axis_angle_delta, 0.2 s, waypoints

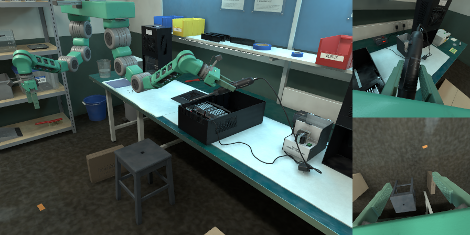R 471 77 898, 0 0 -100, 0 -100 0, 104. L -136 957 1078, -56 70 -44, 80 59 -8, 36. Base. Camera 799 1557 1454, -62 -65 -44, -72 69 1

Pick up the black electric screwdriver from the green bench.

right position: 0.0 0.1 0.0
left position: -1.7 -0.8 1.4; rotation: 0.69 0.50 0.52 7.6; gripper: 2.6
base: 0.0 0.0 0.0
